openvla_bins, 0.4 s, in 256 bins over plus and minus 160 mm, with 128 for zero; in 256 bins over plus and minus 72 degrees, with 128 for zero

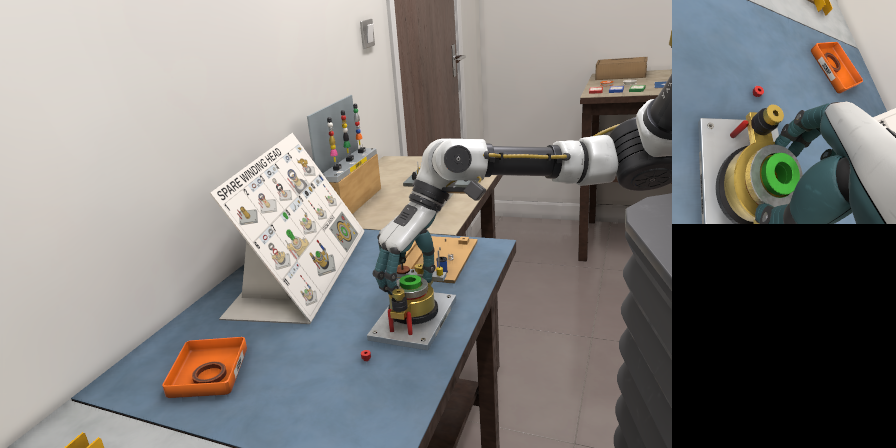R 130 103 1028, 14 92 37, -88 29 -39, 55, tips 15 11 125, 24 82 125, 6 81 125, -10 40 66, -21 39 59. Base. Camera 567, -13 -92 -37

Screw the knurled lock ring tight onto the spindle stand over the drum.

129 128 127 138 193 153 102 128 136 126 128 123 127 128 124 127 128 128 125 129 129 124 128 128 128
